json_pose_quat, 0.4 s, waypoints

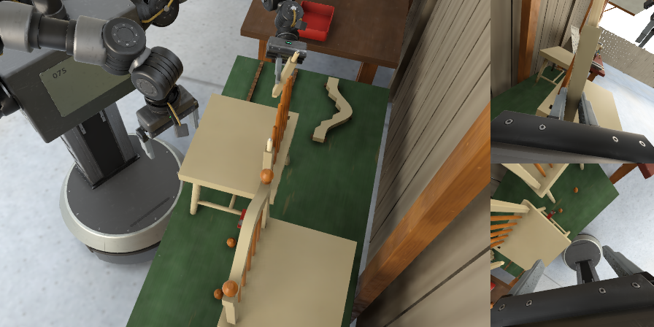R 456 30 534, 0 0 -100, 0 -100 0, 110. L 410 434 379, 66 -72 -22, -70 -69 18, 21. Base. Camera 981 -229 1375, -38 34 -86, 66 75 1
{"right": {"position": [0.456, 0.030, 0.534], "rotation": [0.000, 1.000, 0.000, 0.000], "gripper": 0.110}, "left": {"position": [0.410, 0.434, 0.379], "rotation": [0.303, 0.742, -0.247, 0.544], "gripper": 0.021}, "base": [0.000, 0.000, 0.000]}

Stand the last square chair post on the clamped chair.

{"right": {"position": [0.456, 0.031, 0.534]}, "left": {"position": [0.455, 0.411, 0.409], "rotation": [0.338, 0.641, -0.327, 0.607], "gripper": 0.000}, "base": [0.000, 0.000, 0.001]}
